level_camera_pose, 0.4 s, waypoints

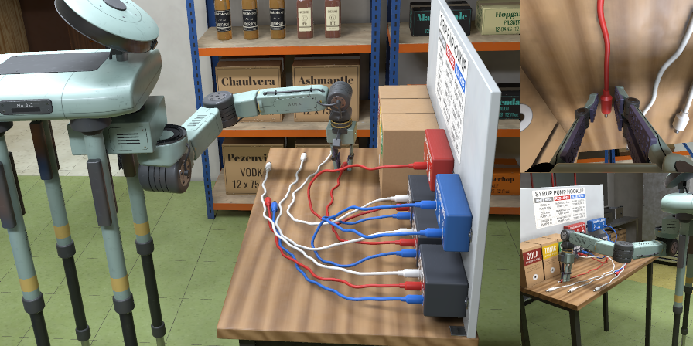R 215 866 1885, 7 98 20, -95 0 31, 27. Base. Camera 889, -2 42 91, 100 5 0
R554717721507598520405500531027 B500500500

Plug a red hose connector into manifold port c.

R554717721507598520405500531000
